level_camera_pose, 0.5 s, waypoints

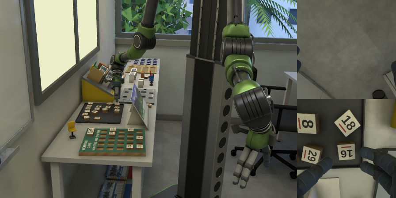R -181 658 1876, 0 100 0, -5 0 100, 38, tips 0 -28 146, 12 27 147, -12 27 146. L 318 486 776, 0 100 0, 74 0 67, 126, tips 0 75 145, 12 -74 147, -12 -74 147. Base. Camera 720, 1 33 94, 100 -3 0
R455665719500600500495500600038t500500500i500500500m500500500 L580621444500600500574500567126t500500500i500500500m500500500 B500500500

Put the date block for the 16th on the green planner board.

R454672719500600500495500600030t500505500i500494500m500495500
